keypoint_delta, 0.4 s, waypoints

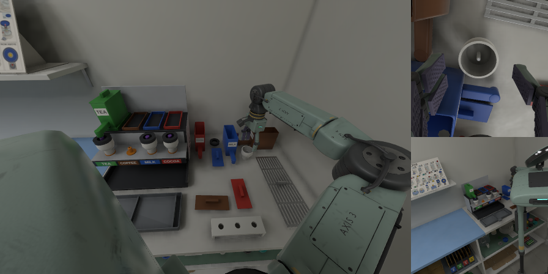R 218 438 515, 0 100 0, 24 0 -97, 78. Base. Head 42 38. Camera 547, 0 62 79, 100 0 0

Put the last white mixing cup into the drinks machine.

R498551500501500501500502501
